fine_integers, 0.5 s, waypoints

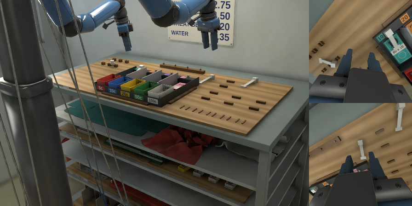R 675 -200 173, 13 -4 -99, -28 -96 1, 40. L 599 227 143, 15 -7 -99, -79 -61 -7, 40. Base. Camera -600 -883 514, 72 58 -39, 61 -79 -5
67547,-20009,17334,30772,-4454,2125,4022,59859,22733,14298,28076,-13822,2596,3994,0,0,0

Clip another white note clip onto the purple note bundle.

67539,-20012,17338,30771,-4455,2126,4022,61018,29168,15996,22734,-21600,1583,3994,6,-2,2
